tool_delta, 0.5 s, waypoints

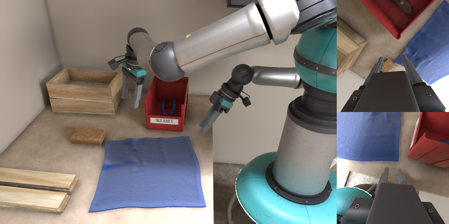R 124 586 827, -50 87 -4, -7 1 100, 24. L -137 499 868, -19 98 4, 67 16 -73, 54. Camera 647, 0 54 84, 100 0 0

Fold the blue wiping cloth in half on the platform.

R515499521 L414515590507472558500
